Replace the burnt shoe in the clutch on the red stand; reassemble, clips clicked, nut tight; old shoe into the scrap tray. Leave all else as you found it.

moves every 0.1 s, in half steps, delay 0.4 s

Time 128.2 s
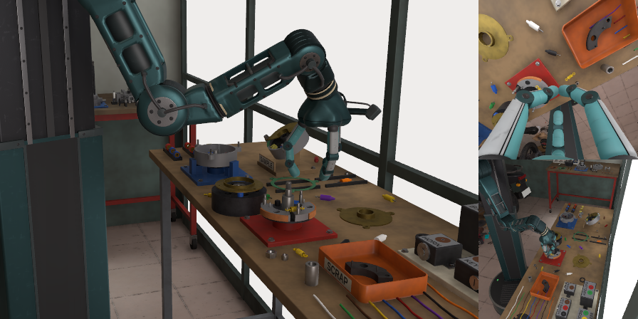C515 R544580532501600499431500427029t500492652i508505653m456525653e469548516

hold
hold
hold
hold
B500500499
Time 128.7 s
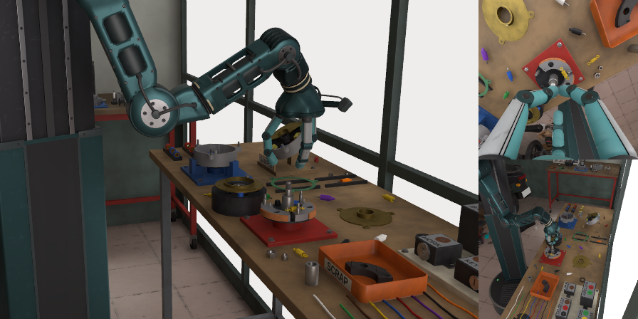C515 R536580548501600500430500429029t500492652i508505653m456525653e465549520

B500500492
B500500477
R500500498 B500500460
B500500445
R500500496 B500500435
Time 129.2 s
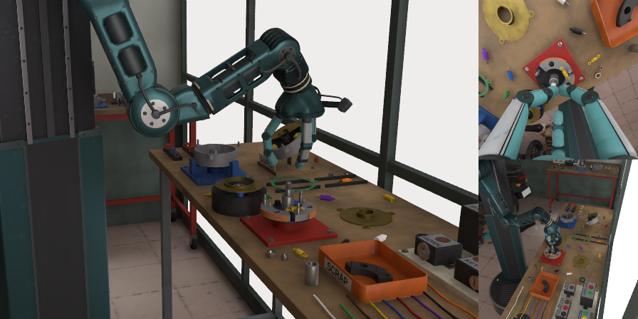C515 R537580547501600500429500429029t500492652i508505653m456525653e465549520

B500500428
B500500426
B500500428
B500500434
B500500445
